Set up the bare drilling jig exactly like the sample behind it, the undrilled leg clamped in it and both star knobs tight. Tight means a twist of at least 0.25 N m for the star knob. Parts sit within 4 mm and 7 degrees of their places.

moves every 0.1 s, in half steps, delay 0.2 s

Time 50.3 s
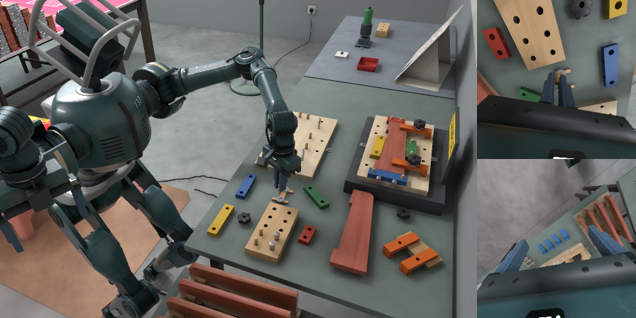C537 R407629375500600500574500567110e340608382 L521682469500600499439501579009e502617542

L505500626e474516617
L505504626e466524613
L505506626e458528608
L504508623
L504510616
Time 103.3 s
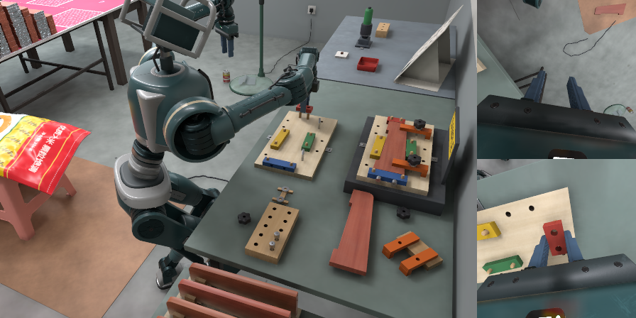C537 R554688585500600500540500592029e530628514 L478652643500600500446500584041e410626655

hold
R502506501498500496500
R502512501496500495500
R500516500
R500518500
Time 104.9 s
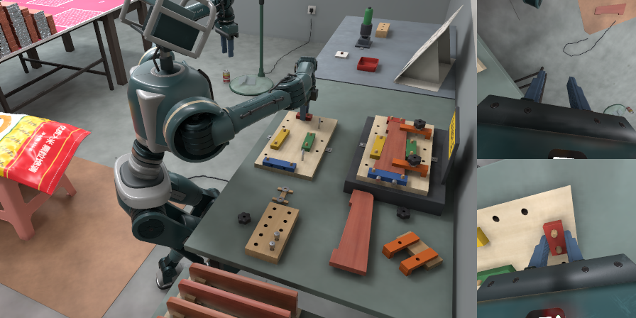C537 R554697585502600498539501592029e530633515 L478652643500600500446500584041e410626655

hold
R500490500
R500470500
R502452494500502500500
R504442481500506500500
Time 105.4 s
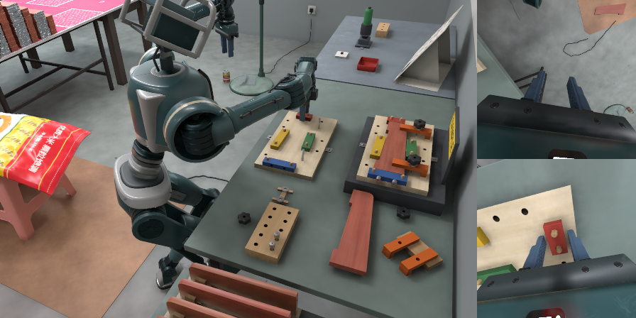C537 R554697585502600498539501592041e530632516 L478652643500600500446500584041e410626655

R507444451500514500500
R511452416500524500500e534452412
R515462389499532502500e533454387
R518470377501536503500e528464377
R518478374501538503500e520474375
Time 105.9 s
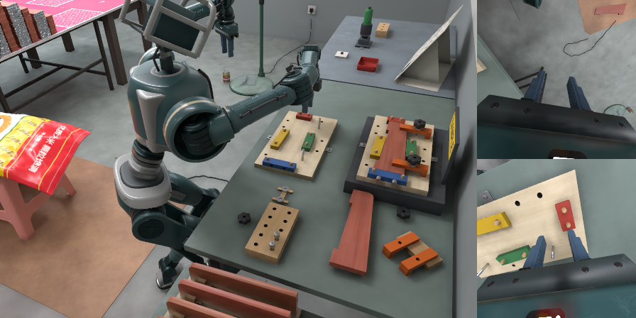C537 R555683575502600498549500587041e534622504 L478652643500600500446500584041e410626655

R517484371499538502500e508480377
R517488371499538502540e499488381
R519490373499538502540e490492384
R519494373499538502540
R517494371499538502540
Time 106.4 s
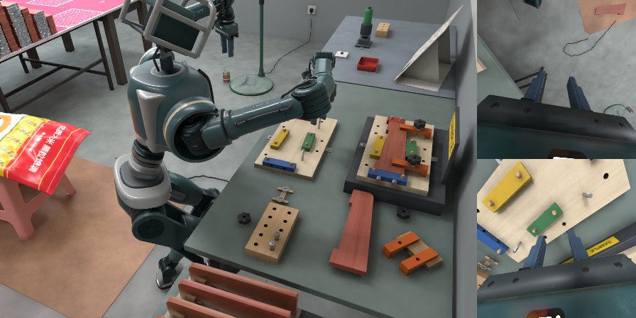C537 R560676541501600498576500565041e539615470 L478652643500600500446500584041e410626655

R517496371499536502540
R519498373500536500540
R519500373500538500535e457516407
R518500374499538502500e452518414
R518502374499536502500e449526419
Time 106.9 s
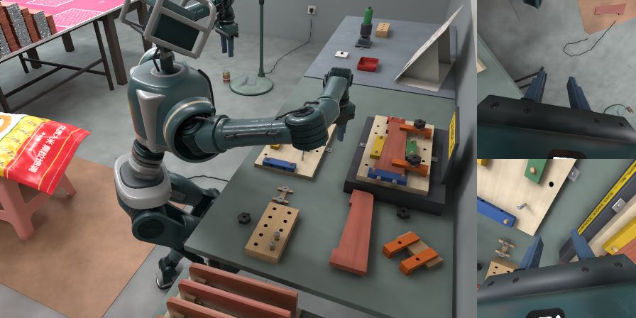C537 R565675506500600499594500535057e531618439 L478652643500600500446500584041e410626655

R519504373500536500500e449530429
R519506373500538500500
R518510374500538500500
R517514379498534499500
R517518386498532499500
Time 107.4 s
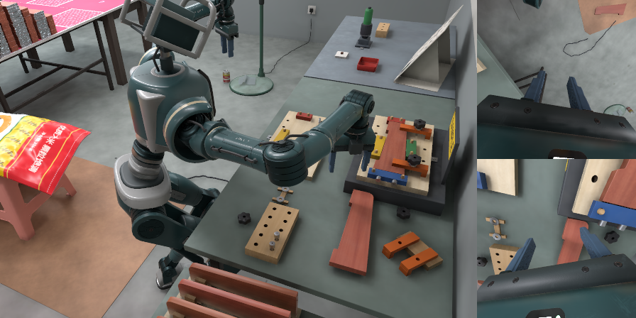C537 R570676470499600500600501499083e517625418 L478652643500600500446500584041e410627655

R515522399500530500500
R512526419499524502500
R509528441498518499500
R506532463498510499500
R504528481500506500500
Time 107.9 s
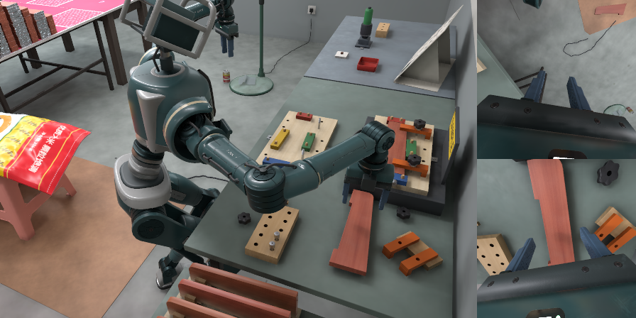C537 R573681441499600500596501470083e507633409 L478652643500600500446500584041e410626655

R502512494500502500500
hold
hold
hold
R493520503
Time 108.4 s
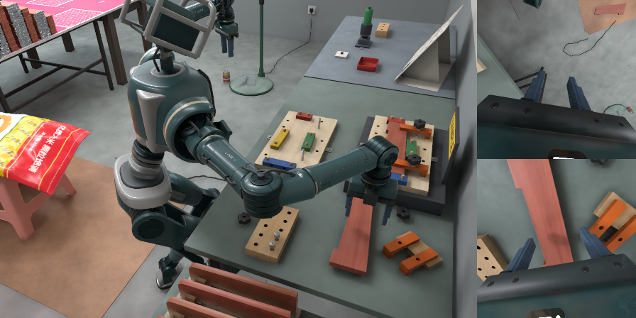C537 R574686436499600500594501465083e505635407 L478652643500600500446500584041e410626655

R487538505497502501500
R485540504
R489530505497500501500
R493524503
R498520503
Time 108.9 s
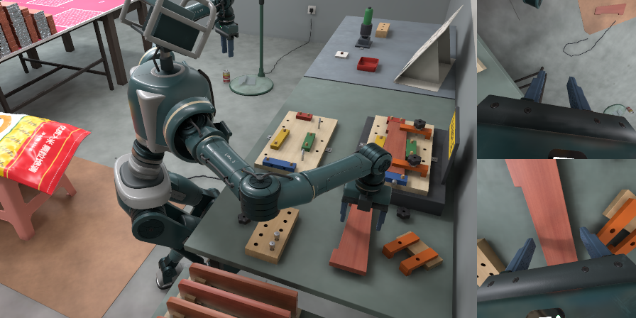C537 R572693437499600498594500465083e504637407 L478652643500600500446500584041e410626655

R500512500
hold
hold
R500500500500500500460
R500500500500500500460
R500500500500500500460
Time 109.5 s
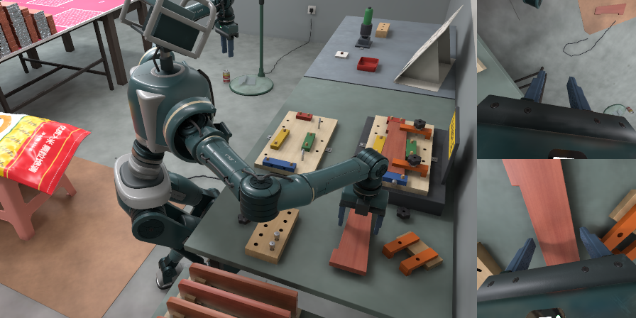C537 R571697437499600498594500465083e504637406 L478652643500600500446500584041e410626655

R500500500500500500460
R500500500500500500460
R500500500500500500490
R500498500500500500490
R500486500500500500490
R500470500
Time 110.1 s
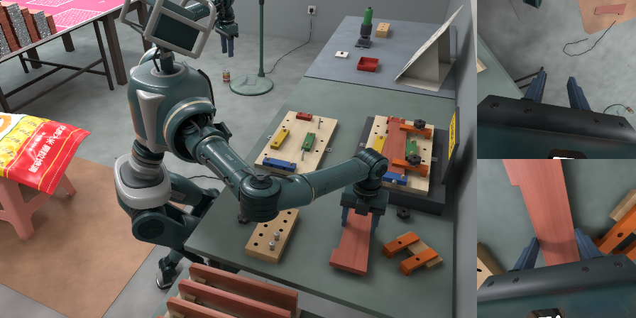C537 R571697437499600498594500465065e504637406 L478652643500600500446500584041e410626655

R500458500
R500452500
R500452500
R499452502
R499452502
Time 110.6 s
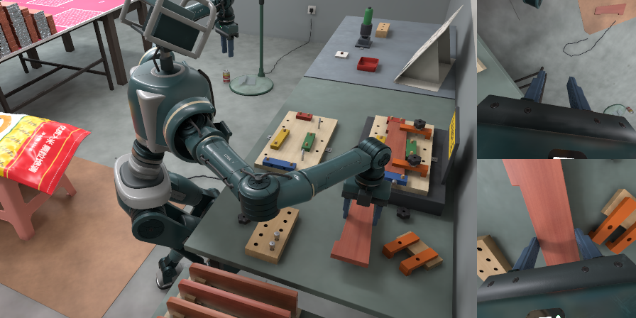C537 R571687437499600498594500465065e504636406 L478652643500600500446500584041e410626655

R499452502
R499454509e507482507
R494460523
R485470550
R478482579502500501500
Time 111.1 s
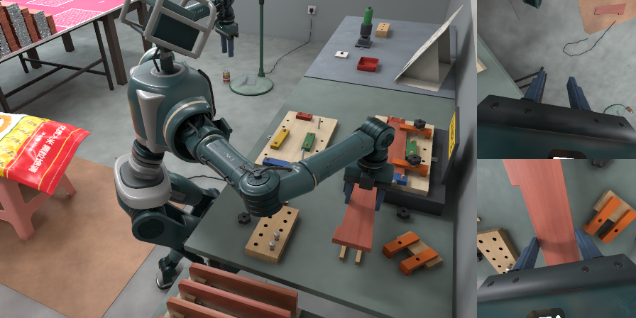C537 R571675439499600498594500465065e505634407 L478652643500600500446500584041e410626655

R473488593
R472494597
R472498597500502500500e530470527
R471500599
R471500599503500499500
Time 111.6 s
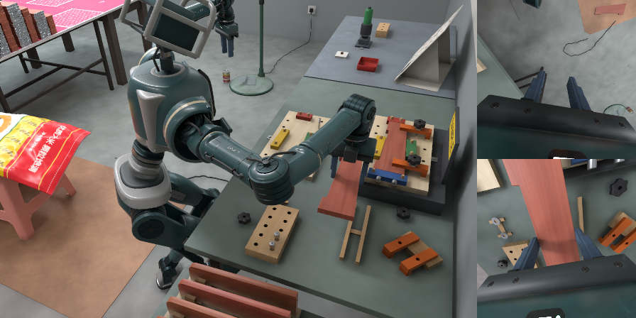C537 R564671461499600498593500464065e510629411 L478652643500600500446500584041e410626655

R472504597
R472504597
R472504597502502501500e539468553
R472506597e539466560
R472508597e538472565
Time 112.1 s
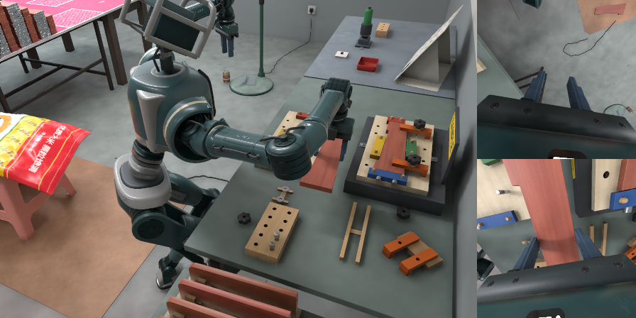C537 R557672489499600499593500464065e520622422 L478652643500600500446500584041e410626655

R472510597e538476572
R472510597e534478574
R472512597
R473514596
R475516594503502499500
